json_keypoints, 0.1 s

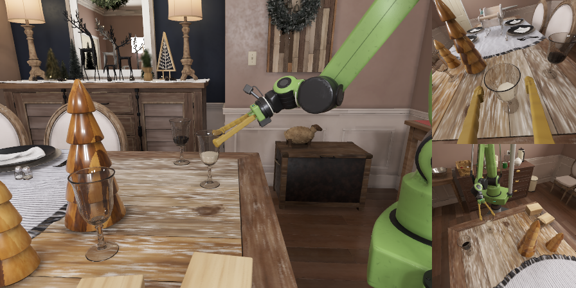R 587 215 160, 54 64 -54, 76 -65 0, 96. Camera -39 771 377, 72 -64 -27, -66 -75 -1
{"arm": {"points": [522.1, 137.2, 224.4, 543.1, 252.0, 160.0, 631.8, 177.2, 160.0]}}

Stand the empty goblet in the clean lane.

{"arm": {"points": [531.5, 149.6, 197.7, 552.4, 263.8, 132.3, 641.1, 189.0, 132.9]}}
